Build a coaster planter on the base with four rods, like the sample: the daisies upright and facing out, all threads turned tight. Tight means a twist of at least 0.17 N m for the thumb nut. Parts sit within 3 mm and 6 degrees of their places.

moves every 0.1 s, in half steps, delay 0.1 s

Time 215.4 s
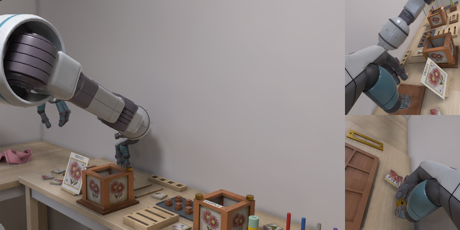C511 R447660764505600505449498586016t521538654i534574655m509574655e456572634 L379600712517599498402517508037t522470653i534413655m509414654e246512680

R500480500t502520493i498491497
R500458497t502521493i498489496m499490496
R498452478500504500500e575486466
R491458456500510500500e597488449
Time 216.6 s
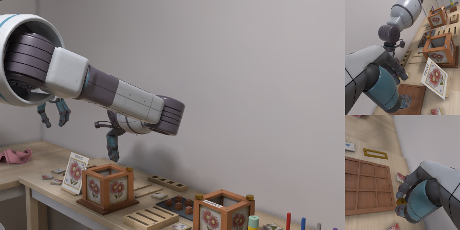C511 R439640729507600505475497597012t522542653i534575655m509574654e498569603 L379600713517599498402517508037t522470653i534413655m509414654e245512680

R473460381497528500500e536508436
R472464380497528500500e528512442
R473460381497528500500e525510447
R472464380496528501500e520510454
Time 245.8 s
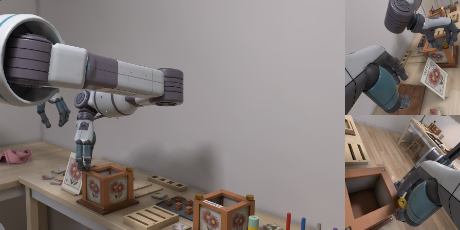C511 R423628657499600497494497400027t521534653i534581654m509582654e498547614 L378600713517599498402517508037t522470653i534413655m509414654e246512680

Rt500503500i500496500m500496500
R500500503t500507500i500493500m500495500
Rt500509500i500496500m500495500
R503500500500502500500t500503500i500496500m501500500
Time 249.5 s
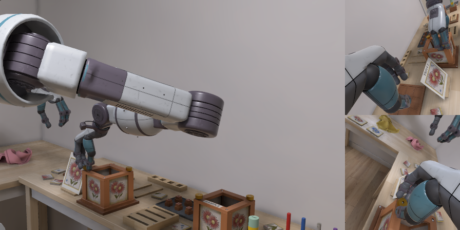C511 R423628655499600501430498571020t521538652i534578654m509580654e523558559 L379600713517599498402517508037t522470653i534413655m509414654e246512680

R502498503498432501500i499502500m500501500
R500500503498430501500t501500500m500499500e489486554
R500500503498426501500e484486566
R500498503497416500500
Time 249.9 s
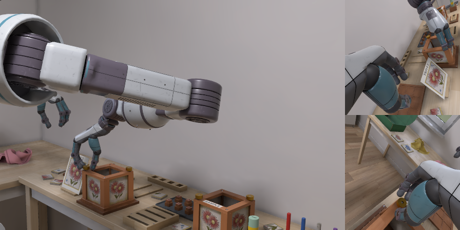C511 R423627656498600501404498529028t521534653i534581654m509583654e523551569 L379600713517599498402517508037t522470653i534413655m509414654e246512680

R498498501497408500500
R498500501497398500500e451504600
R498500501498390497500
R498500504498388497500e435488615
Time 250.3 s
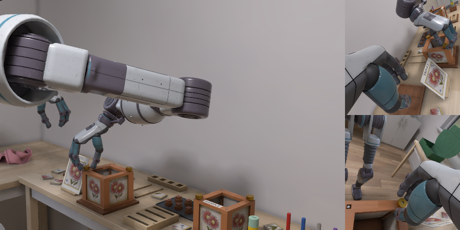C511 R423627656497600500407497463027t521534653i533582654m509582654e516551586 L379600712517599498402517508037t522470653i534413655m509414654e246512680

R497502502498386497500
R497502502498386497500e431482600
R497500502498394497500
R497500500498432497500
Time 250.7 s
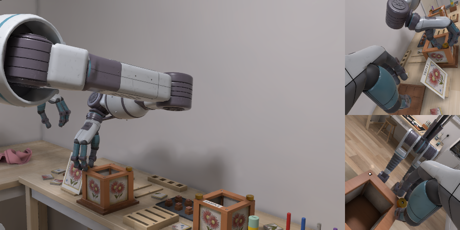C511 R423627657498600498464498407027t521534653i533582654m509582654e503549607 L379600713517599498402517508037t522470653i534413655m509414654e246512680

R499500498499474496500
hold
hold
hold
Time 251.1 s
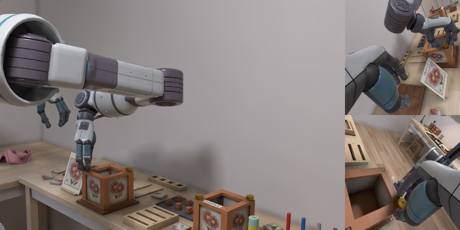C511 R423627657499600497493497400027t521534653i533582654m509582654e498547614 L378600713517599498402517508037t522470653i534413655m509414654e246512680

hold
R498502501t500503500i500498500m500497500
R500502503t500506500i500494500m500495500
Rt500509500i500491500
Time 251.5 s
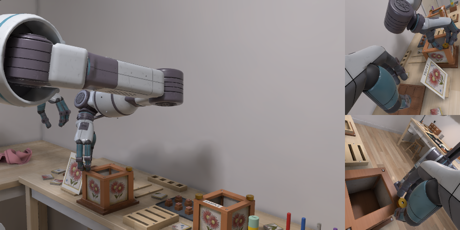C511 R423628657500600497493497400026t521535653i533581654m509582654e498547614 L379600713517599498402517508037t522470653i534413655m509414654e246512680

R501500502500504500500t500503500i500496500m500495500
R500500500500524500500i500501500m500501500e511500489
R500500500500548500500t501510497i499495498m499493497
R503500500500576500500t503524491i498488496m499488494e542512447
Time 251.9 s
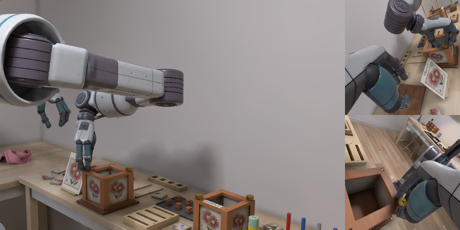C511 R423628657500600497486497401018t521539653i534577655m509578655e498548613 L379600713517599498402517508037t522470653i534413655m509414654e246512680

R506500498501598502500t504533486i497482493m499483492
R505500496501606502500t504528489i497484495m499488495e565514405
R503500495501608502500t504530488i497483494m499486495
R502498496501610502500e561502391
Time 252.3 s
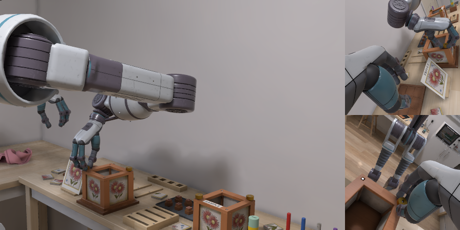C511 R423628657499600498429498430012t521543652i534576654m509575653e509550599 L379600713517599498402517508037t522470653i534413655m509414654e246512680

R501500494501608502500m500487494
R501500494502596503500m500488494
R499500496504586502500t504529488e538474422
R499500496503578500500t504527489i498485495m500489495
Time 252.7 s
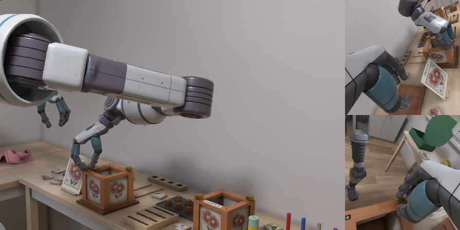C511 R423628656499600499400499498012t521543652i534575654m508575653e520550578 L379600713517599498402517508037t522470653i534413655m509414654e246512680

R499500496501572502500
R498500497501570502500e514526440
R496500495503568500500e502568435
R498500497503568500500t505526490i497487495m500490496e493582437
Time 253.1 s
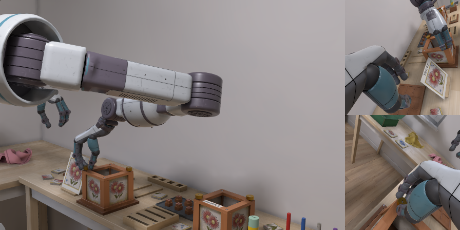C511 R423628656499600499414499551011t520543652i535574654m509575653e524548567 L379600713517599498402517508037t522470653i534413655m509414654e246512680

R498500497503568500500
R496500498502566499500t506525490
R496500498502546499500
R497498500503520500500
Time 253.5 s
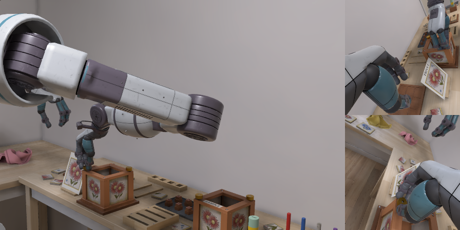C511 R423628655499600500448499585012t520543652i535575654m509576654e522563557 L379600712517599498402517508037t522470653i534413655m509414654e246512680

hold
R497498500502500499500
hold
Rt505522492i497488496m499491496
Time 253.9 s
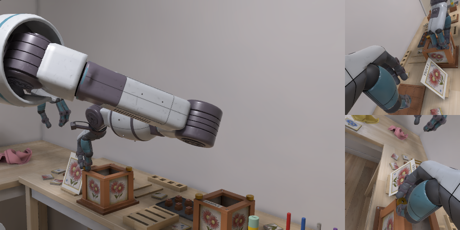C511 R423628655499600502456498590012t521543652i535575654m509575654e521565556 L379600713517599498402517508037t522470653i534413655m509414654e246512680

Rt502509497i499495498m500496498
R497498502500498500500t500499500i500501500m500501500
R497500502500496500500
R498500501500494500500i500501500m500501500
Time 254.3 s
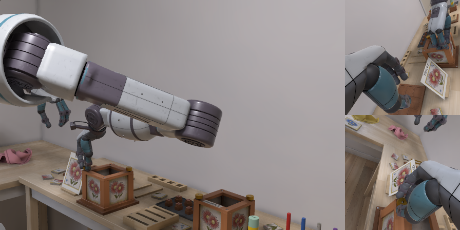C511 R423628656499600502456498590014t520541652i535575654m509576654e521565556 L379600713517599498402517508037t522470653i534413655m509414654e246512680

R498498501500488500500t500501500i500501500m500501500
R500498500500478500500t501500500i500503500m500503500
R500500500499460498500t501497499i500504500m500505500
R502500499499444498500m500505500
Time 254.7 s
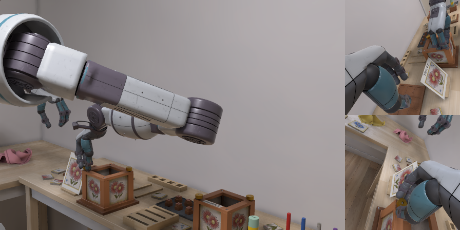C511 R423628656499600502447498585018t520539653i535577654m509578654e522563557 L379600713517599498402517508037t522470653i534413655m509414654e246512680

R501498502498436501500e510446538
R502498503498432501500t500498500i500501500m501500500e506446546
R502500503498432501500t500498501i499501500m500499500
R502498503498432501500i499501500
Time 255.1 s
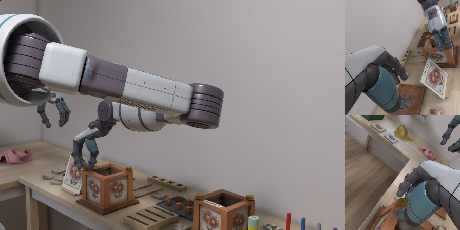C511 R423628655499600501416499554024t521536652i535580654m509582654e524553564 L379600712517599498402517508037t522470653i534413655m509414654e246512680

R500500500498428501500e484488561
R500498503498418501500
R501498504497410500500i500501501e464500587
R498502504496400498500
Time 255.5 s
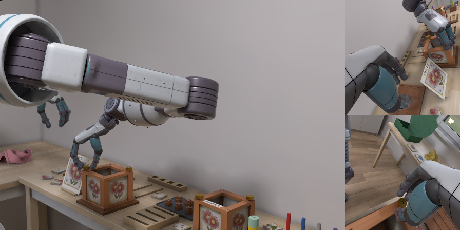C511 R423627656498600501400498503026t521535653i534581654m509581654e521550576 L379600712517599498402517508037t522470653i534413655m509414654e246512680

R498500504498392497500e444498610
R497502502497386500500
R497500502498386497500e434486610
R498500501498386497500
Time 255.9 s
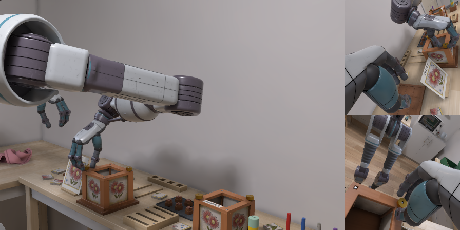C511 R423627656497600499427497432027t521535653i534582655m509581654e510551596 L379600713517599498402517508037t522470653i534413655m509414654e246512680

R498500501499390496500e434476590
R497502500498424497500
R498500501499468496500
R502502499
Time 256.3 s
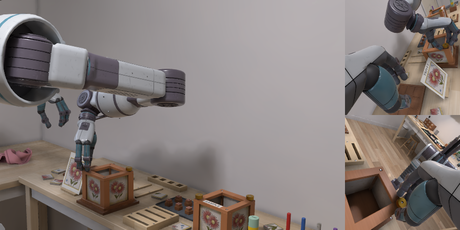C511 R423627657498600498490498401027t521535653i534582655m509581654e499547613 L378600713517599498402517508037t522470653i534413655m509414654e246512680

R502500499499498498500
hold
R500500500
Ri500497500
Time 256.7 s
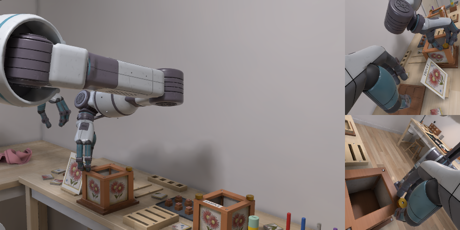C511 R423628657500600497494497400027t521535653i534582655m509581654e498547614 L379600712517599498402517508037t522470653i534413655m509414654e246512680

Rt501503501i500494500m500497501
R500500503t501507501i500493500m500493501
Rt501504500i500493499m500496500
R498500501500502500500t500505500i500498500m500499500
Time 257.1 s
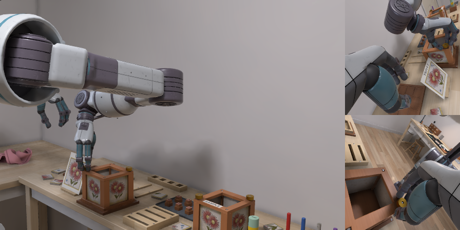C511 R423628657500600497494497400020t521537653i534577655m509579655e497547614 L379600713517599498402517508037t522470653i534413655m509414654e246512680

R500500500500520500500t500504499i499496499m500497499
R501500502500542500500t501515496i498491498m499491497
R503500500500570500500t502522492i498487495m499487495e540510451
R503500498503594500500t502520494i498488496m499490496
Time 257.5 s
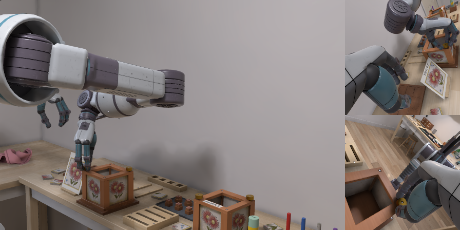C511 R423628657500600497479497402015t521541653i534575655m509577655e499549611 L378600713517599498402517508037t522470653i534413655m509414654e246512680

R503500498503606500500t503521493i498487495m500489496e564512406
R505498496501610502500t504522492i497486495m500489495
R502498496501610502500t504524491m500488495e563504392
R502500496502608503500t504522492m499489495
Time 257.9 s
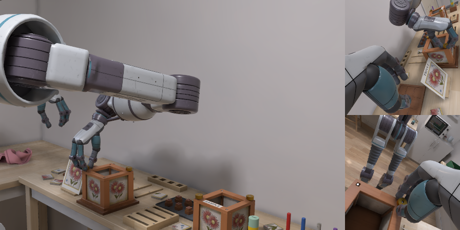C511 R423628657500600498419499442012t520542653i535574655m509576655e511551594 L379600713517599498402517508037t522470653i534413655m509414654e246512680

R502498496502598503500t505521493i497488496e549492400
R500498497502586503500e538474422
R500500497503580500500t505520493m500490496
R500500497503574500500
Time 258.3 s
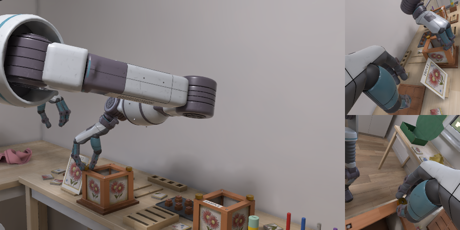C511 R423628656499600499401499510012t520542653i534574655m508575654e521549576 L379600712517599498402517508037t522470653i534413655m509414654e245512680

R499500496503570500500t504519494e514518440
R498500497501568502500e503558436
R498500497503568500500e493582437
R498500497503568500500i497489496m500492497
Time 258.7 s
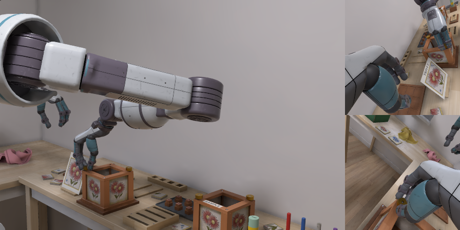C511 R423628656499600500420499559012t520542653i534573655m508575654e524552564 L379600713517599498402517508037t522470653i534413655m509414654e246512680

R498500497502568499500t504518494
R499498498502550499500t505518494
R499498498503524498500
hold
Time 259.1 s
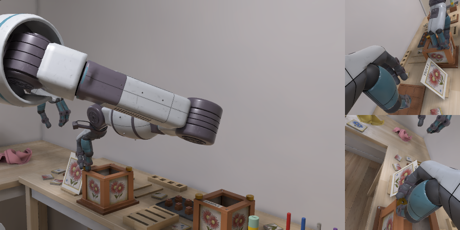C511 R423628655499600500454499589012t520542653i534574655m509575655e522565556 L379600713517599498402517508037t522470653i534413655m509414654e246512680

R499498498502500499500
hold
hold
R500500500500498500500t503513497i499492498m500494498
R498500501t501504499i500498499m500498499
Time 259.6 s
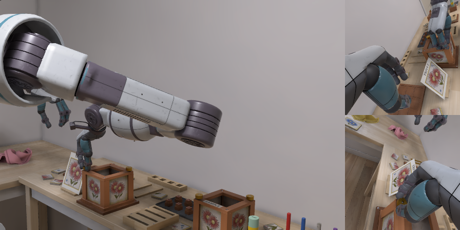C511 R423628655499600502456498590012t521542653i534574655m509575655e521566556 L379600713517599498402517508037t522470653i534413655m509414654e246512680

R498498501500496500500t500499500i500501500m500501500
R498500501500494500500
R498500501500486500500i499501500m500501500
R500498500500476500500t500500499i500501500m500501500
